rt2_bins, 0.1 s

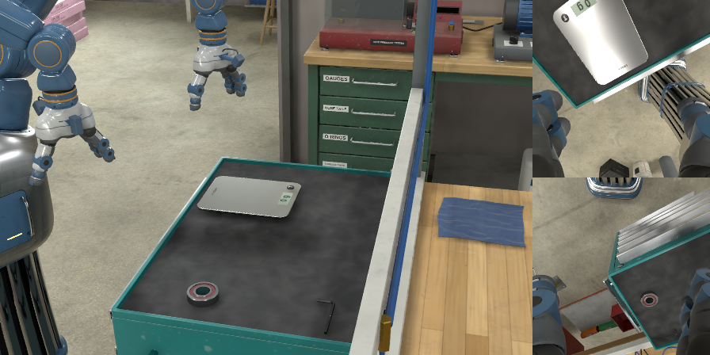R 439 73 262, 0 0 -100, 0 100 0, 115, tips 0 -72 116, 15 70 117, -15 70 117. L 392 474 271, 2 -3 -100, 6 -100 3, 103, tips 0 63 117, 15 -62 118, -15 -62 118. Camera 1549 -513 833, -64 62 -46, 71 70 -3

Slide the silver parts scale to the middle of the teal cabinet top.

0 128 120 128 128 128 128 0 128 128 128 128 128 128 128 128 128 126 134 111 124 125 136 40 128 134 125 128 125 126 128 125 126
